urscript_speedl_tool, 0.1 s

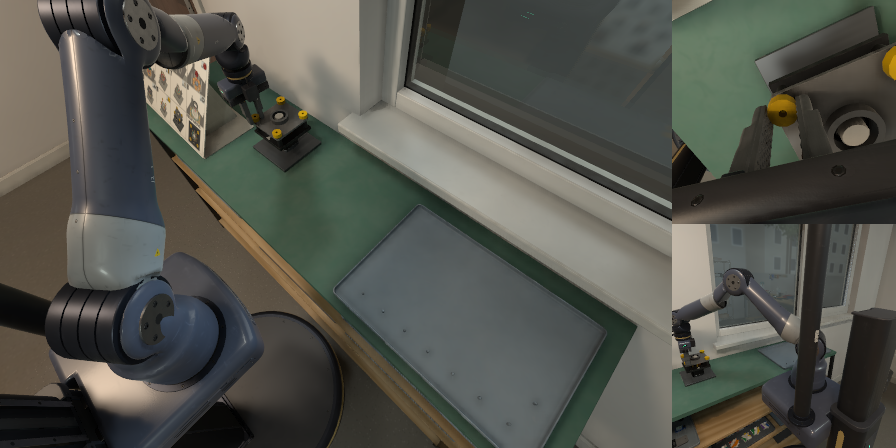R -263 569 694, 0 100 0, 78 0 62, 23. Base. Camera 691, -6 86 51, 100 7 0

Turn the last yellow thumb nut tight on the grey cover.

speedl(in_tool([0.003, -0.007, 0.001, 0.01, 0.00, 2.18]), a=5)
rq_move(212)
set_base([0.000, 0.000, 0.00])
